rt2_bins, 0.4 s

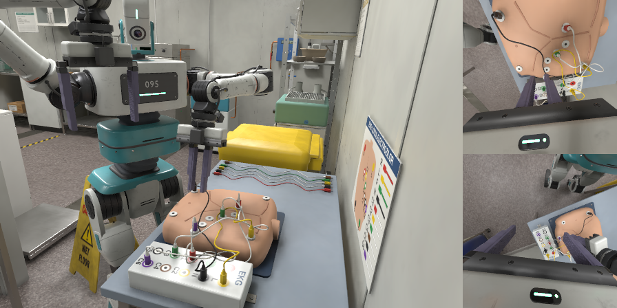R 370 -239 373, 0 0 -100, 0 100 0, 128. L 453 -43 175, 12 -21 -97, 88 48 0, 25. Base. Camera 1048 -482 538, -68 65 -34, 68 73 3

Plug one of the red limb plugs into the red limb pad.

0 128 128 128 128 128 128 0 94 174 130 159 145 176 205 128 128 128
